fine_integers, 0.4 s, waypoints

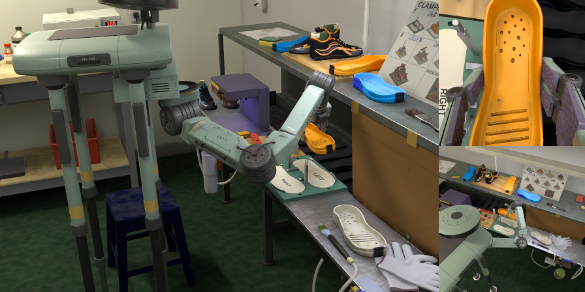R 686 38 165, 2 48 -87, 96 24 15, 64. Base. Camera 202 -1673 859, 8 92 -38, 99 -11 -5
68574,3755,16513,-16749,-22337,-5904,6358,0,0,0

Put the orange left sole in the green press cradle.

68663,3919,7949,-16837,-22277,-6005,6051,7,22,0
